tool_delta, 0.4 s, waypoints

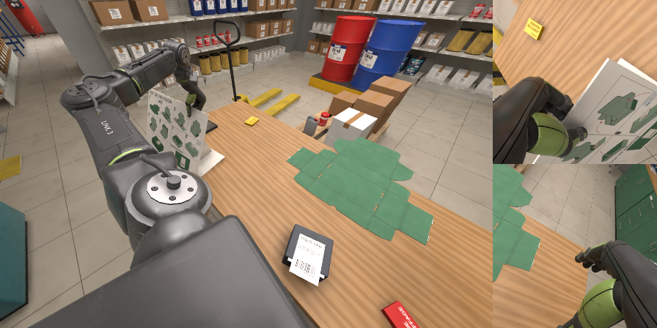R 508 290 109, 0 100 0, 84 0 54, 96, tips 15 -12 123, 21 106 124, 4 106 125, -13 107 122, -28 104 102. L -229 368 642, -47 87 -13, -67 -45 -59, 0, tips 17 -41 124, 22 -54 125, 5 -52 124, -12 -50 121, -27 -49 109. Base. Head 57 46. Camera 1414, 0 72 69, 100 0 0

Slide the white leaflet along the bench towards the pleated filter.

R499500500500500500500 L497498506500499500500t500469484i497519491m500507496r500504499l500499500 E500500
